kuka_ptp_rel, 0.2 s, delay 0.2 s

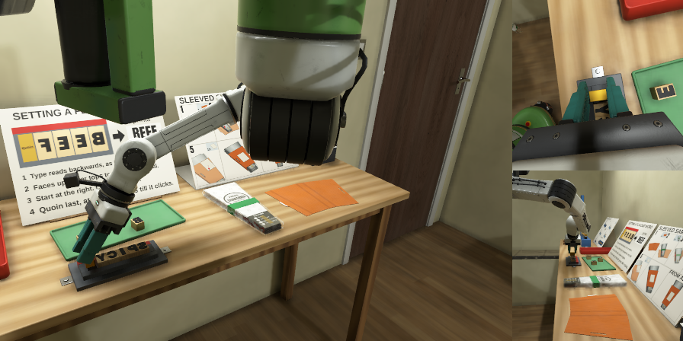R joints 61 88 -119 110 -87 33 -28, 744 59 59, 20 51 -84, 93 -36 0, 29. Torso joints 415. Base. Camera 109 411 539, 50 -77 -39, -82 -56 6

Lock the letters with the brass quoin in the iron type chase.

PTP_REL {A1 0.22, A2 -0.28, A3 -0.29, A4 -0.17, A5 -0.08, A6 -0.13, A7 -0.42}
GRIP(19.5)
